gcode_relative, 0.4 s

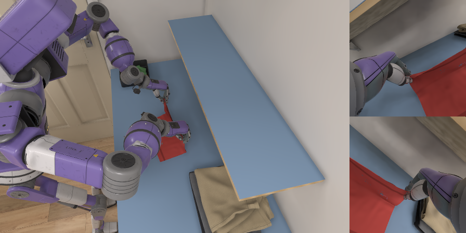R 555 -66 882, 20 1 -98, 97 15 20, 0, tips 14 42 125, 21 52 126, 3 50 126, -12 47 122. L 525 167 889, 19 -11 -98, -98 -9 -18, 0, tips 15 -41 125, 22 -51 126, 5 -48 126, -12 -47 122. Base. Camera 416 -625 1700, 13 64 -76, 97 -23 -3

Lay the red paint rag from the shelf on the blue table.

T1 G91 G1 X-15.1 Y-1.9 Z-18.8 A-1.5 B-2.6 C-0.3 S0.0
T2 G91 G1 X-16.7 Y-2.0 Z-18.9 A0.4 B-0.2 C-0.8 S0.0
